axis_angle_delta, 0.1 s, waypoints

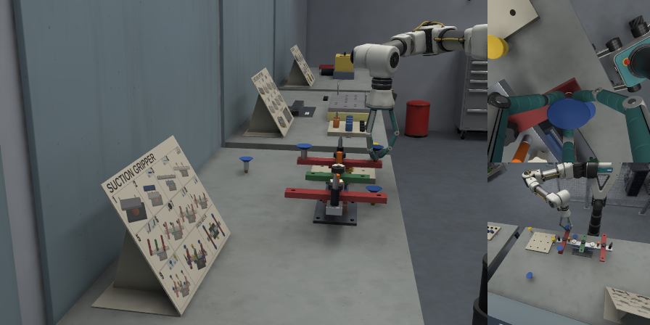R 360 -241 140, 2 1 -100, -50 87 0, 12, tips 0 -12 199, 11 6 198, -12 6 199. Base. Camera 455 1519 603, 17 -95 -27, -98 -18 0

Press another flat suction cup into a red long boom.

position: 0.0 0.0 -0.1; gripper: 0.0; thumb: 0.0 0.9 -0.3; index: -1.1 -0.7 -0.4; middle: 1.3 -0.7 -0.4
base: 0.0 -0.1 0.0
